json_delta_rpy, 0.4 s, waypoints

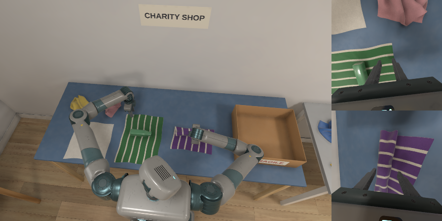R 559 -189 889, 42 0 -91, -91 -1 -42, 79. L 685 289 903, 0 0 -100, 100 0 0, 39. Base. Camera -100 -79 2245, 53 7 -85, 11 -99 -2

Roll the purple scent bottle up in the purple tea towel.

{"right": {"position": {"x": 34.0, "y": 1.1, "z": 6.7}, "rotation": {"roll": 0.1, "pitch": 25.3, "yaw": 0.1}}, "left": {"position": {"x": -0.1, "y": 0.0, "z": 0.1}}}
